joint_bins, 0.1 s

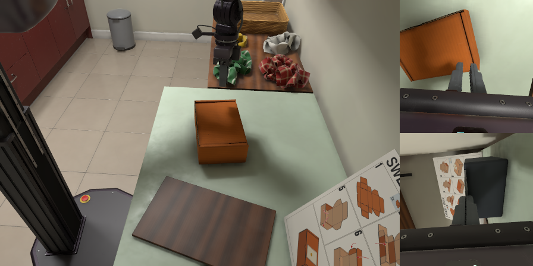R joints -7 32 -36 15 78 40 13, 322 -585 75, 98 -18 0, 0 0 -100, 0. L joints 77 24 -99 68 -67 0 114, 551 107 154, -1 -14 -99, 35 93 -13, 12. Torso joints 907. Base. Camera 420 -657 641, 6 73 -68, 100 -6 1

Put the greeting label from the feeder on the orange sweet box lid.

121 140 104 146 134 99 128 0 128 128 128 128 128 128 128 27 127 128 128 128
